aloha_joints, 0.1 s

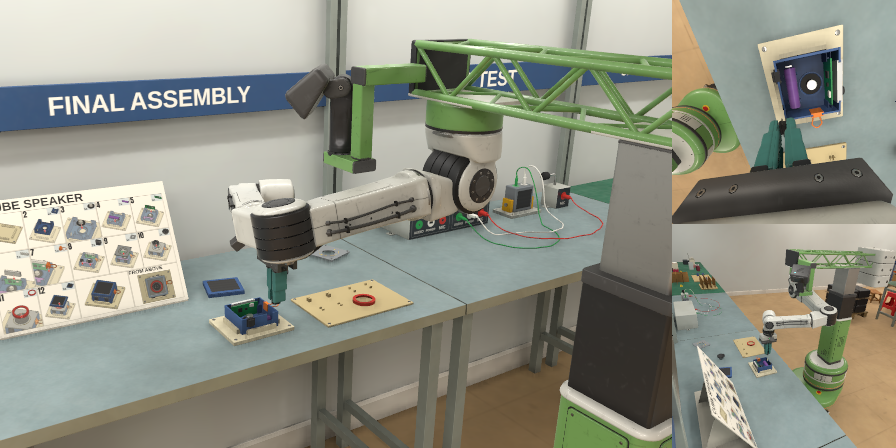R joints -92 84 99 114 -81 -84 68, 643 214 87, 0 -1 -100, 100 -3 0, 10. Torso joints 376. Base. Camera -605 937 732, 78 -55 -31, -57 -82 3
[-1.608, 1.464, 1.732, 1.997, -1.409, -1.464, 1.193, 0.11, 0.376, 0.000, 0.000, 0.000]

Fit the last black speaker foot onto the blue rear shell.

[-1.617, 1.454, 1.747, 1.961, -1.394, -1.455, 1.231, 0.07, 0.376, 0.000, 0.000, 0.001]
